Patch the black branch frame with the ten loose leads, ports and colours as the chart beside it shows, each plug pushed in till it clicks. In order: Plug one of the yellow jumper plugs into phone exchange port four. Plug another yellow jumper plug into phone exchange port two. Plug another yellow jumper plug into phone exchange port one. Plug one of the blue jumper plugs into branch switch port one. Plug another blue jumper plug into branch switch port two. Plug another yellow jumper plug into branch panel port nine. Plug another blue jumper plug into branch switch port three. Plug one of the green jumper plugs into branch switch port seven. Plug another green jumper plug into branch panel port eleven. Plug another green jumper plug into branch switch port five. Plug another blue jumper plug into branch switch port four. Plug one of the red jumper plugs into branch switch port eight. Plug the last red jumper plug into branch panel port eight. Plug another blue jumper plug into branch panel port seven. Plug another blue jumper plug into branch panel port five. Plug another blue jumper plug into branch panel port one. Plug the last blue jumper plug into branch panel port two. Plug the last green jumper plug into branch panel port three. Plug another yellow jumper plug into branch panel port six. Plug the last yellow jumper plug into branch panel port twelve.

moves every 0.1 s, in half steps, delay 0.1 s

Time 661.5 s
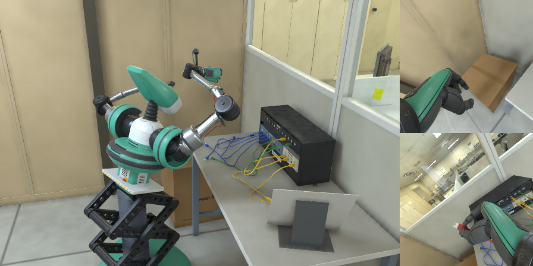C524 R526634743522530593597505475002t516534624i516557626m507545562r490543556l478542551e534645640 L452705800521598497488500401014t515473624i515432626m506457574r490460566l479461559e359687770

R542604438486512503500
R538606439487510505500
R539606441487512505500
R542604441486514506500
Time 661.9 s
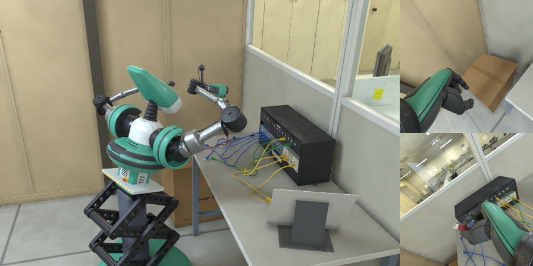C524 R534655730529538588594504467002t514534624i516557626m507545562r490543556l478542551e540653628 L452705800521598497488500401014t515473624i515432626m506457574r490460566l479461559e359687770

R545600443486516506500
R554596452486522506500e513534468
R564592458486530509500e508526488
R574588465485538513500
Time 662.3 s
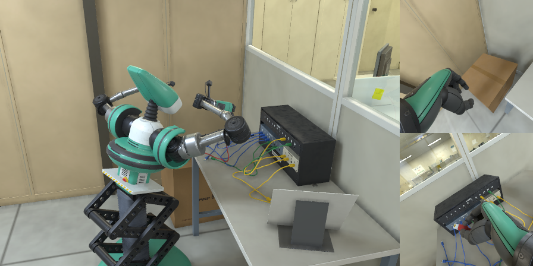C524 R545676718538547579589504454002t514534624i516557626m507545562r490543556l478542551e544662620 L452705800521598497488500401014t515473624i515432626m506457574r490460566l479461559e359687770

R583584471483544515500
R588580476483548515500e505502530
R590580477483550515500e495478537
R591578476485550513500e491472541
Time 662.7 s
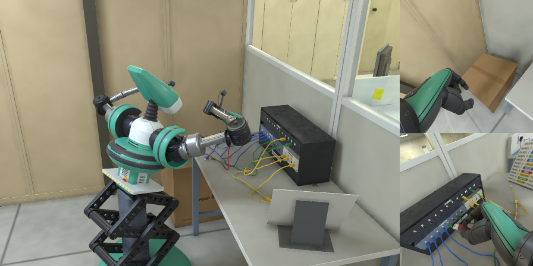C524 R564694712555560559570506429002t514534624i516557626m507545562r490543556l478542551e546666622 L453705800521598497488500401014t515473624i515432626m506457574r490460566l479461559e359687770

R591580476483548515500e497490547
R589576482485546513500e504510551
R582572486488542513500
R572570494490536510500
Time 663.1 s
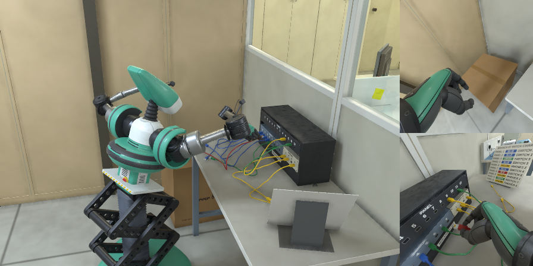C524 R583711707564571531542503409002t514534624i516557626m507545562r490543556l478542551e545663631 L453705800521598497488500401014t515473624i515432626m506457574r490460566l479461559e359688770

R564566499493528510500
R553558505496520507500
R540546507497516506500
R526532508499510504500
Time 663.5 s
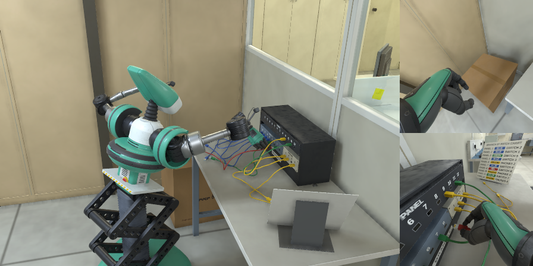C524 R595725706563576516523501403002t514534624i516557626m507545562r490543556l478542551e547670642 L453705800521598497488500401014t515473624i515432626m506457574r490460566l479461559e359687770

R516520507500506503500t504523491
R507508504
hold
hold
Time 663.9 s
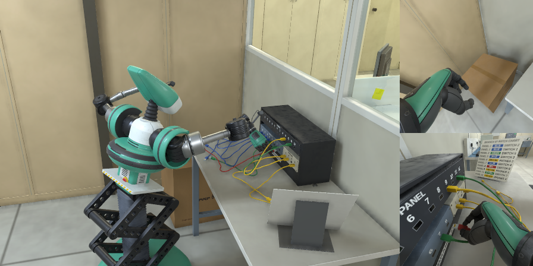C524 R598729707562577513519501402002t515534624i516557626m507545562r490543556l478542551e547674647 L453705800521598497488500401014t515473624i515432626m506457574r490460566l479461559e359687770

hold
hold
R500500500
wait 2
R510496504497502503500
R520496505492502506500
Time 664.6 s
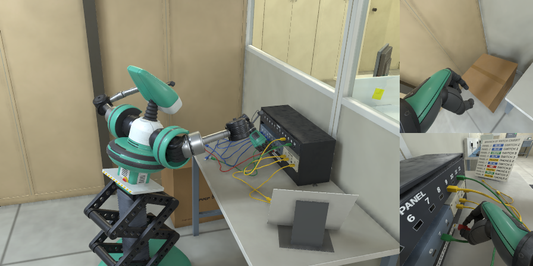C524 R598729707562577513519501402002t515534624i516557626m507545562r490543556l478542551e547674647 L453705800521598497488500401014t515473624i515432626m506457574r490460566l479461559e359687770

R520496505
R514498505
R511498502
R509498503
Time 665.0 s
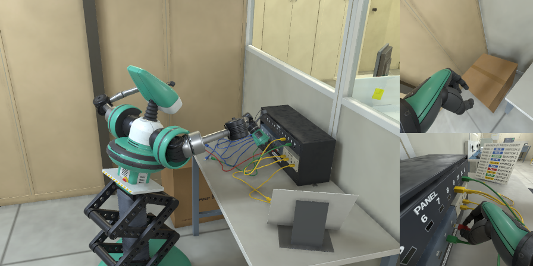C524 R602728708560579509518498402002t515534624i516557626m507545562r490543556l478542551e546674650 L453705800521598497488500401014t515473624i515432626m506457574r490460566l479461559e359687770

R509498503
R509498503
R510500501
R510500501
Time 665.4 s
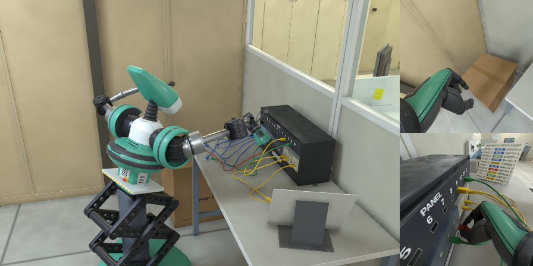C524 R604728709560579509518498402002t515534624i516557626m507545562r490543556l478542551e546675651 L452705800521598497488500401014t515473624i515432626m506457574r490460566l479461559e359687770

hold
hold
hold
R511502505504504501500t505528488i506470485
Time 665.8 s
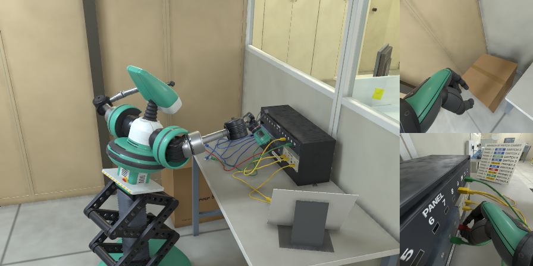C524 R604728709560579509518498402002t514534624i516557626m507545562r490543556l478542551e546675651 L452705800521598497488500401014t515473624i515432626m506457574r490460566l479461559e359687770

R520502508507508501500t505530486i506469483
R522504509507510501500
R524502509508510500500t507529486
R529504510508508500500
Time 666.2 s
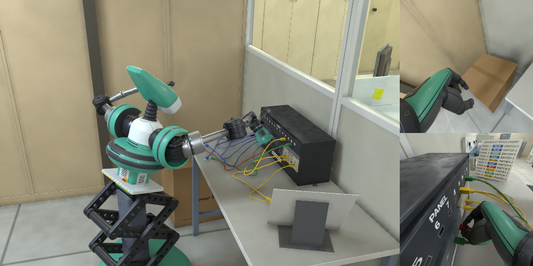C524 R606728710560580509513502401000t512536623i516558626m507545562r490543556l478542551e545676654 L452705800521598497488500401014t515473624i515432626m506457574r490460566l479461559e359687770

R529504510508508500500t507527488i506466482
R524506509
R523504508504504498500
hold
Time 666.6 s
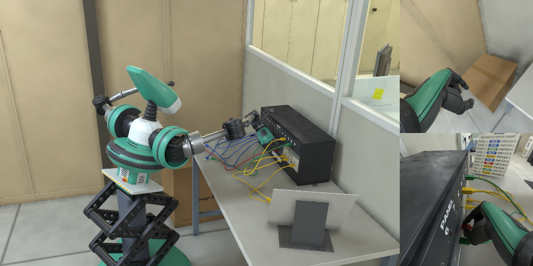C524 R608728710560580509507506400000t507539621i516560626m507545562r490543556l478542551e544677657 L452705800521598497488500401014t515473624i515432626m506457574r490460566l479461559e359687770

hold
hold
R506506503t507512496i503481493
R497506500t501500500i500499500
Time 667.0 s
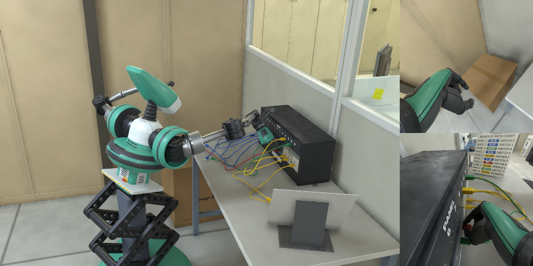C524 R608728711560580509506506400000t506539621i516560626m507545562r490543556l478542551e544678657 L452705800521598497488500401014t515473624i515432626m506457574r490460566l479461559e359687770

R497506500t500499500i500501500
Rt499499500i499501500
Rt499498500i499501500
Rt499497500i499501499
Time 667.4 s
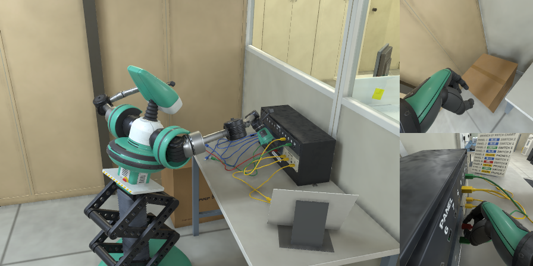C524 R608729711560579509507507400001t506538621i516563627m507545562r490543556l478542551e545677656 L453705800521598497488500401014t515473624i515432626m506457574r490460566l479461559e359687770

Rt503492501i499505498m500499504r500498504l500499503
Rt507489503
Rt509489503i500501499m500499508r500498507l501498506
Rt509487503i500500501m500500505r500500504l500500503
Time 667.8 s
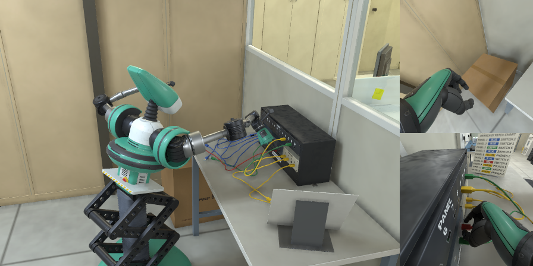C524 R608729710560579509507507400008t511533622i515567625m507544566r490541559l478541553e545677656 L453705800521598497488500401014t515473624i515432626m506457574r490460566l479461559e359687770

Rt507488502i500499500m500500504r500500504l500500503
Rt507487502m500500502l500500502
Rt507486503m500500502r500500502
Rm500500502r500500502
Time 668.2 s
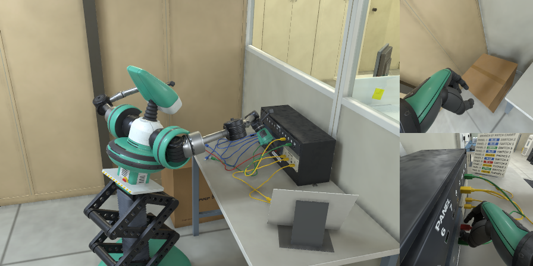C524 R608729710560580509507506400010t514530623i515566625m507544571r490541564l478540558e545677655 L452705800521598497488500401014t515473624i515432626m506457574r490460566l479461559e359687770

Rt507486502m499500502l501500501
Rt507485502r500499501
R500494506m500500502
R495488506t507484502l500499501
R486476503m500500501
R476464502
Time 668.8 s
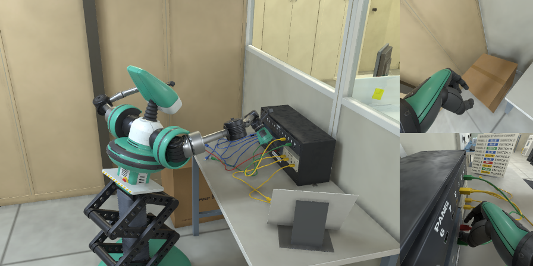C524 R607728710560580509507506400013t516527624i515566625m506543574r490540566l479540559e545676655 L452705800521598497488500401014t515473624i515432626m506457574r490460566l479461559e359687770

R460446498t503489501
R450434494t497502499e494454478
R442420489t495514498i501496499m500500499e488438478 Le499500501
R435412488t495511499i500501500m500501500e478426479
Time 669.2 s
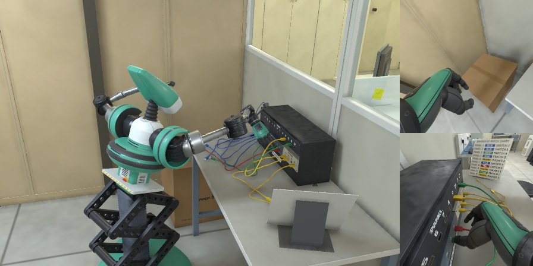C524 R600718710560579510507507400025t521514626i515566625m506543574r490540566l478539559e544670651 L452705800521598497488500401014t515473624i515432626m506457574r490460566l479461559e359687770

R435414488m500500501e473426482
R443422490t499503499i500498500m500500501e475442485
R457442493t499500500i499501500e478456491
R472460495t499501500e480464495
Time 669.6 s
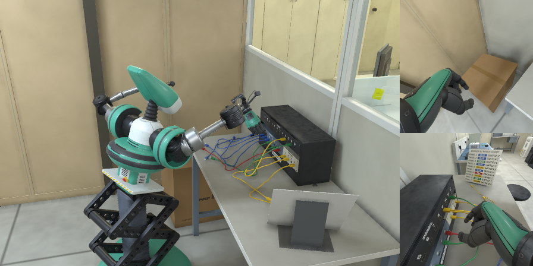C524 R587701707561579510507507400014t516526624i515566625m506544575r490540566l478539559e540656647 L452705800521598497488500401014t515473624i515432626m506457574r490460566l479461559e359688770

R484480496e484476499
hold
R500498500
hold
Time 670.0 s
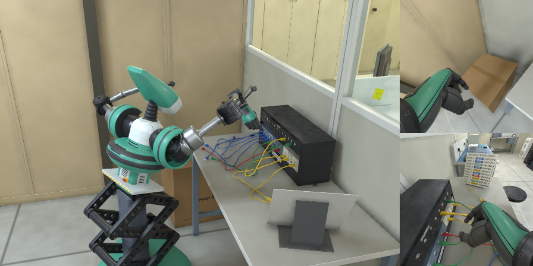C524 R583696707560579510507507400014t515527624i515567625m506544575r490540566l478539559e537651646 L452705800521598497488500401014t515473624i515432626m506457574r490460566l479461559e359688770

hold
B502506496
B505518487
B510532475
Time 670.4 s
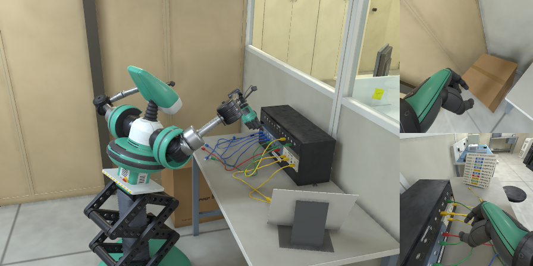C524 R583695706560579509507507400014t515527624i515567625m506544575r490540566l478539559e536651647 L453704800521598497488500401014t515473624i515432626m506457574r490460566l479461559e359688771

B514544465
B517553458
B518557455
B518557455
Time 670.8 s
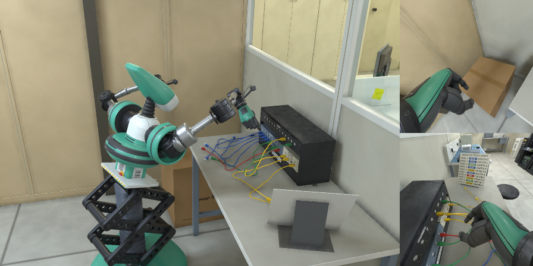C524 R580696708561579504498507400014t515527624i515567625m506544575r490540566l478539559e528651652 L459705813520598495479500402014t515473624i515432626m506457574r490460566l479461559e363688792

B517553458
B514545465
B510532475
B505518486
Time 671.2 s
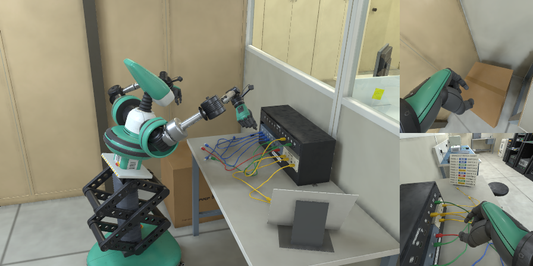C524 R575695710561579496486506401014t515527624i515567625m506544575r490540566l478539559e518651660 L468705829520598493467499406014t515473624i515432626m506457574r490460566l479461559e370688819

R501500491502500501500
hold
hold
hold
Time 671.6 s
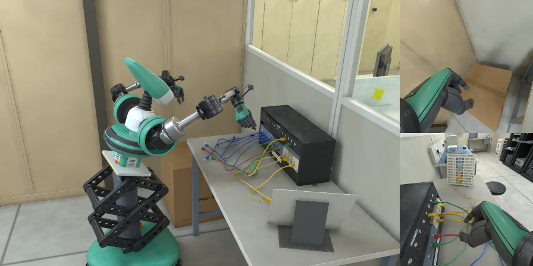C524 R575695710561579495483507402014t515527624i515567625m506544575r490540566l478539559e516651662 L470705831520598492465500406014t515473624i515432626m506457574r490460566l479461559e372688824

R498500503
R494502503500494500500
R486506504500486500500
R474514509500472500500
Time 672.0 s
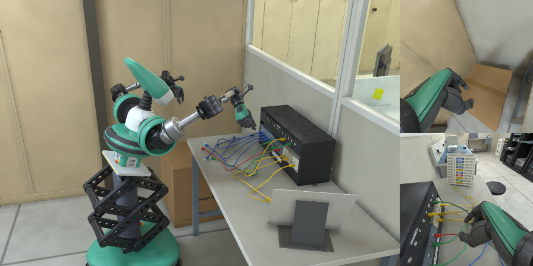C524 R574696711561579496485507401014t515527624i515567625m506544575r490540566l478539559e516651662 L470705832520598492465500406014t515473624i515432626m506457574r490460566l479461559e372688824

R466522515497462501500
R456528521497452501500
R449530524497444501500
R447532525497440501500
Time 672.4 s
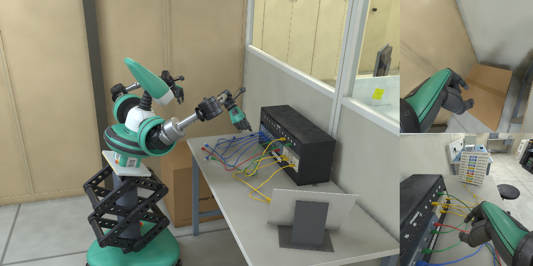C524 R568700714560579510510505401014t515527624i515567625m506544575r490540566l478539559e515651655 L470705831520598492465500406014t515473624i515432626m506457574r490460566l479461559e372688824

R447532525497440501500
R447534525499442502500e504524449
R448534526500442500500e506532448
R448534526498440499500e508542449
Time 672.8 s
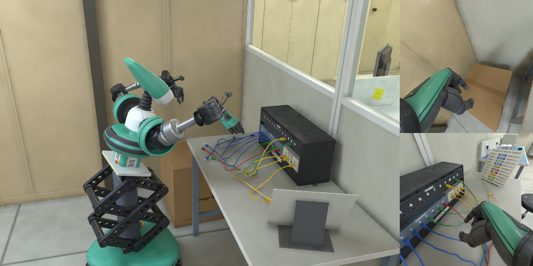C524 R556707720551580533550503414014t515527624i515567625m506544575r490540566l478539559e515653644 L470705831520598492465500406014t515473624i515432626m506457574r490460566l479461559e372688824

R449532529498440499500e507544451
R456532533498440499500
R465530542500440500500
R472530549500440500500
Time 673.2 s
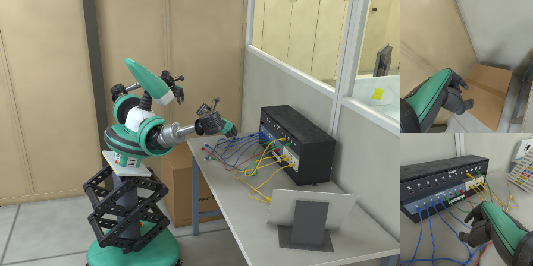C524 R545715728531580551585501447014t515527624i515567625m506544575r490540566l478539559e516662633 L470705831520598492465500406014t515473624i515432626m506457574r490460566l479461559e372688824

R479530553499442497500
R479532550499442497500
R473534544501440498500e499522481
R465536538501440498500
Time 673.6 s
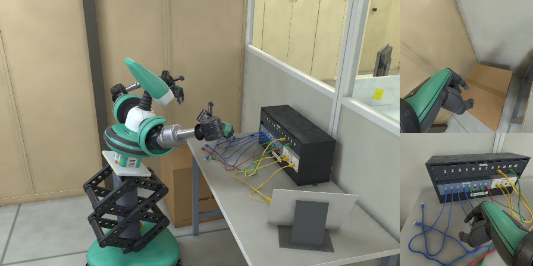C524 R540720738512580558598499481014t515527624i515567625m506544575r490540566l478539559e517666631 L470705831520598492465500406014t515473624i515432626m506457574r490460566l479461559e372688824

R459538532501440498500
R451540525501440498500
R445538520503442499500e501536482
R442538518503448499500e504530493
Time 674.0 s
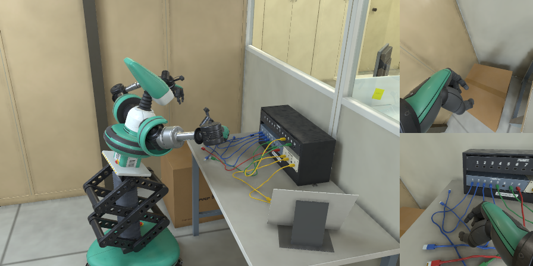C524 R530728745487580558597498524014t515527624i515567625m506544575r490540566l478539559e517671627 L470705831520598492465500406014t515473624i515432626m506457574r490460566l479461559e372688824

R441540515503456499500e507522504
R440538508500468500500e506522506
R444532501500480500500e505532498
R462522502e506530501
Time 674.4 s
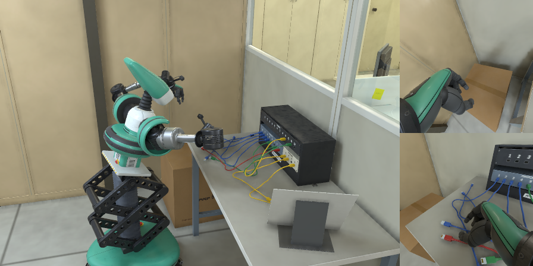C524 R517736748471580552585496553014t515527624i515567625m506544575r490540566l478539559e518676627 L470705831520598492465500406014t515473624i515432626m506457574r490460566l479461559e372688824

R482516504e507516504
R494512503
hold
hold
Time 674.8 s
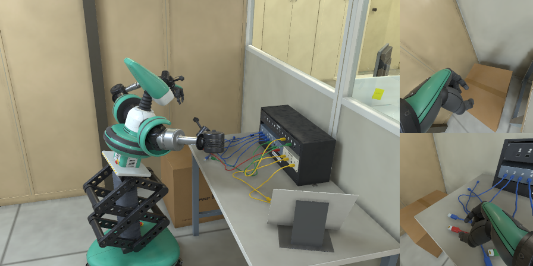C524 R512740748469580551582496556014t515527624i515567625m506544575r490540566l478539559e519681628 L470705831519598492465500406014t515473624i515432626m506457574r490460566l479461559e372688824

hold
hold
hold
hold
R501502498
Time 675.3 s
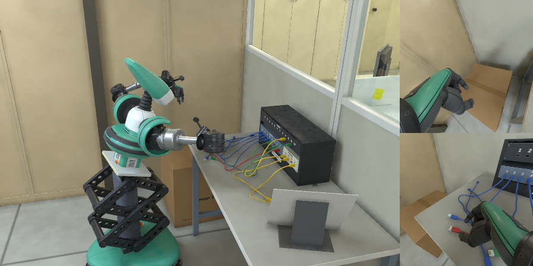C524 R512740748469580551583496556014t515527624i515567625m506544575r490540566l478539559e519681628 L470705831520598492465500406014t515473624i515432626m506457574r490460566l479461559e372688824

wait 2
R500498500
hold
R498502503
R494508510
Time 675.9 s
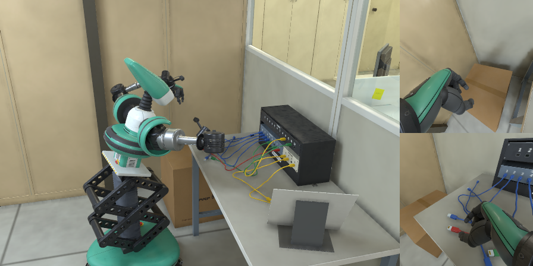C524 R512740748469580551583496556014t515527624i515567625m506544575r490540566l478539559e519681628 L470705831520598492465500406014t515473624i515432626m506457574r490460566l479461559e372688824

R490518517501498503500
R487528527
R487532527502498501500t500505500i500496500
R488532521
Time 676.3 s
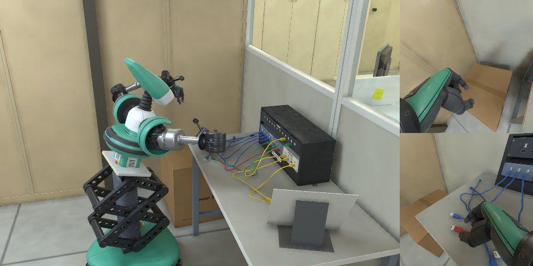C524 R510744751467580551582497557014t515527624i515567625m506544575r490540566l478539559e522683632 L470705831520598492465500406014t515473624i515432626m506457574r490460566l479461559e372688824

R493528512t500505500
R496520507t500504500i500496500
R498512503t500504500i500496500
R500508500t500504500i500496500
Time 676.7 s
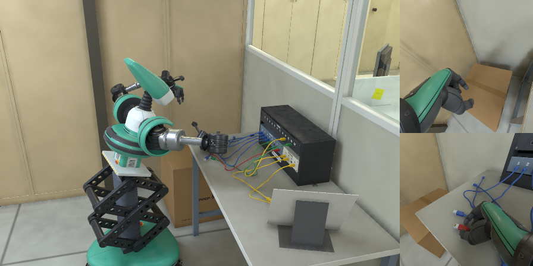C524 R508750755467579551582497558006t515532624i515563625m506544575r490540566l478539559e524687637 L470705831520598492465500406014t515473624i515432626m506457574r490460566l479461559e372688824

Rt500504500i501496500
R500504500t500504498i501495498m500500499
Rt500513495i502487495m500500497r500500498l501501498
Rt502522491i504479491r500500497
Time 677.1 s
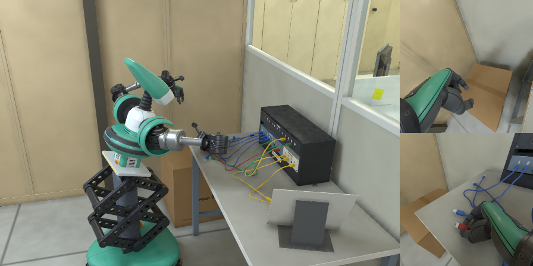C524 R508750755467579551582497557002t516535625i516560626m506544575r490540566l478539559e524688637 L470705831520598492465500406014t515473624i515432626m506457574r490460566l479461559e372688824

R500502500t502523491i504479491m500500497l501501497
Rt501522491m500500497r500500497
Rm500500497r500500497l500500498
Rt502521491i498479490m500500497l500500498
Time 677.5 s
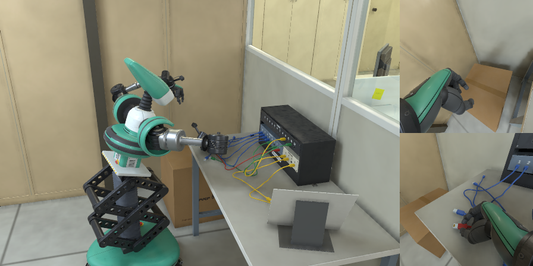C524 R508751755467579551582497558000t516536624i522559625m506544571r490540563l479540556e524688637 L470705831520598492465500406014t515473624i515432626m506457574r490460566l479461559e372688824

Rt503520492i497478490m500500497r500500497l500500498
hold
Rt505520492m500500497r500501497l500501498
hold
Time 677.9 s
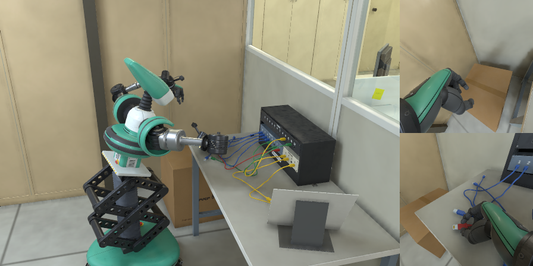C524 R508751755467579551582497558000t515537623i523558625m506544567r490540559l478540554e524688637 L470705831520598492465500406014t515473624i515432626m506457574r490460566l479461559e372688824

R501496498t506520492m500500497r500501498l500501498
R501486498
R504468500500504500500t507516494i496481492m500501498r500501499l500501498
R512450500500508500500t507509497i495489496r500501499e495464493
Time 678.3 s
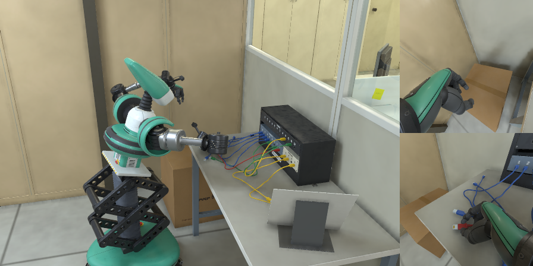C524 R508750755467579551582497557000t515537623i523558625m506544564r490541557l478541552e524687637 L470705831520598492465500406014t515473624i515432626m506457574r490460566l479461559e372688824

R529430498500516500500t506508498i496490497m500501499
R547412494499528502500t502509498i499491497r500501499
R564406484498540503500t499509497
R574406471498550503500t499511496i501490496
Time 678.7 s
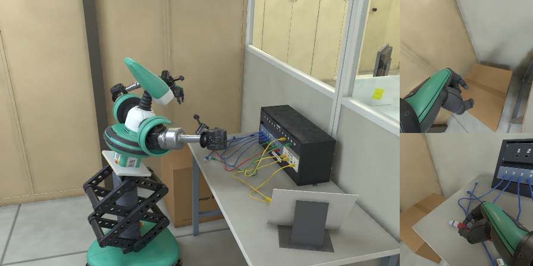C524 R514736754473579555588497547002t520535624i516559625m506545562r490542556l478542550e522679634 L470705831520598492465500406014t515473624i515432626m506457574r490460566l479461559e372688824

R588420463499556502500t500514495i502487495e483464481
R601436460499558502500t500516494i502485494
R612452460498560503500t500518493i503483493
R619462457498562503500t500520492i503480492
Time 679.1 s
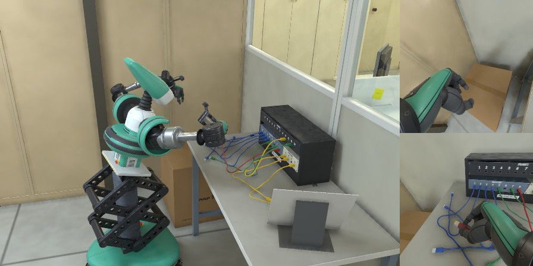C524 R532720748493579561599500512001t519536624i516559625m506545562r490543556l478542550e519673630 L470705831520598492465500406014t515473624i515432626m506457574r490460566l479461559e372688824

R616470453498562503500t500521491i504479491
R610470448499562502500e502482517
R602470443499562502500e501478519
R595470439499564502500i503478491
